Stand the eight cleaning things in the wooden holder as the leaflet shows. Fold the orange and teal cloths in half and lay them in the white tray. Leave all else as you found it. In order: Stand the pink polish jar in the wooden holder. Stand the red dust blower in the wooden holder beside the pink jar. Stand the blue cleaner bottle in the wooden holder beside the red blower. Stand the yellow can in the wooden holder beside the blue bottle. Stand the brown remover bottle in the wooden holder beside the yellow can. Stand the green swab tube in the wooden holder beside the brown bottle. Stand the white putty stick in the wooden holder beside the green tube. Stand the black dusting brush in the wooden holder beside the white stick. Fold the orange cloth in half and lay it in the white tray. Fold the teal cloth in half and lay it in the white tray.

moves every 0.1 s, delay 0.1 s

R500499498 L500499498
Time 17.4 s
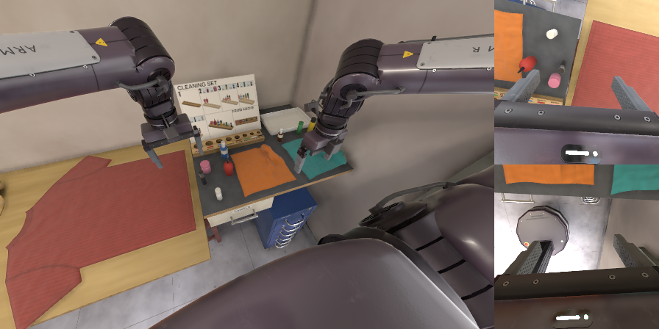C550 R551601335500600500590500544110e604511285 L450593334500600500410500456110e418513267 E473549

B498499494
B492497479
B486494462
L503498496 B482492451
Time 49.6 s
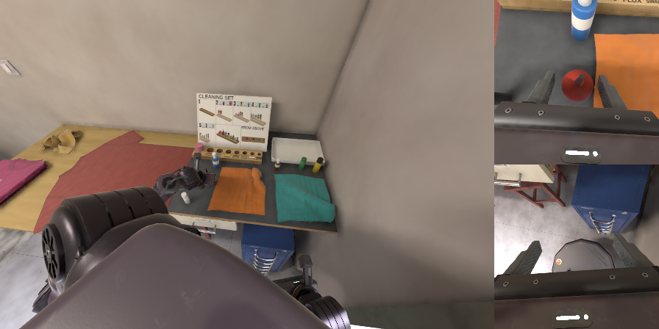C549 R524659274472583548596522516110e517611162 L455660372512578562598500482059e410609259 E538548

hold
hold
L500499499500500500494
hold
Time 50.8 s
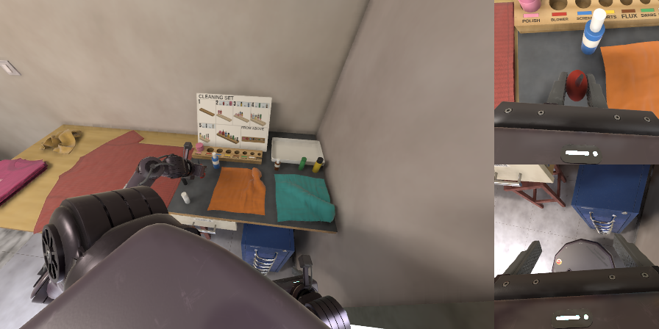C549 R524659274472583548596522516110e517611162 L447650377519578560595500469027e406606265 E538548

L502498498
hold
hold
hold
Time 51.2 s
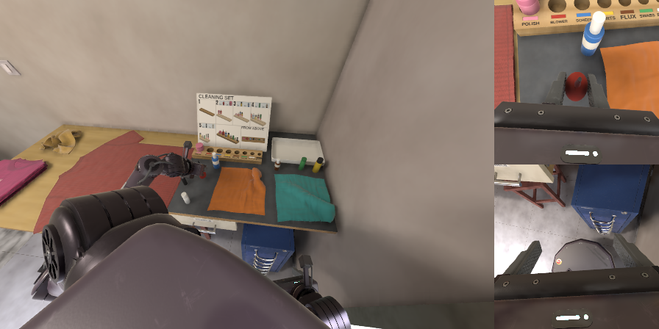C548 R524659274472583548596523516110e517611162 L447650378520578560595500469031e406606266 E538548

L490497504500505500500
L482495512500510500500
L485494526500513500500
L493494540500515500500
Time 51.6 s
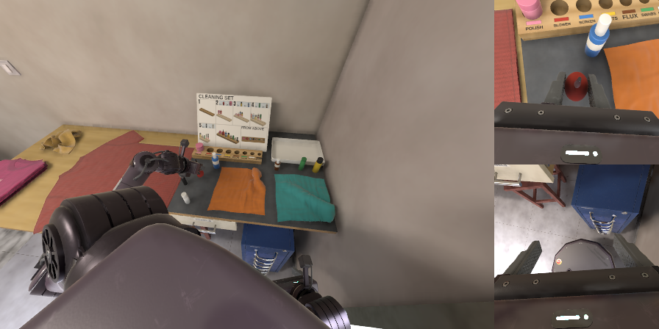C548 R524659274472583548596522516110e517611162 L442649382526578557591500459032e403603273 E538548

L501493549500516500500
L507493552500515500500
L512494551500512500500e510478561
L514494549501509500500e517480556
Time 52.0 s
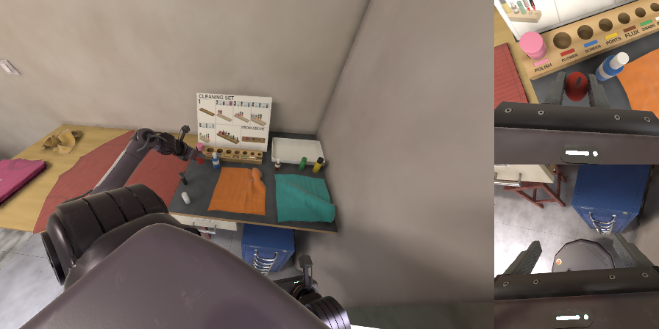C549 R524659273472583548596522516110e517611162 L444647404539578549579499439032e404594300 E538548

L515496543501506500500e520482549
L515500535501505501500e522483542
L510506523e518489529
L505513511e512497515
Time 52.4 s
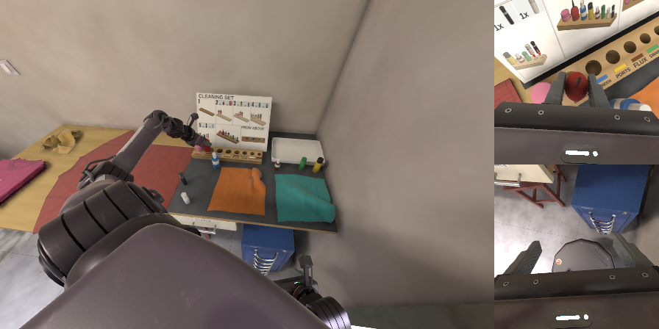C549 R524659273472583548596522516110e517611161 L450647422543578546573500432032e412586317 E538548

L503512501500500500500
L502504499
hold
hold
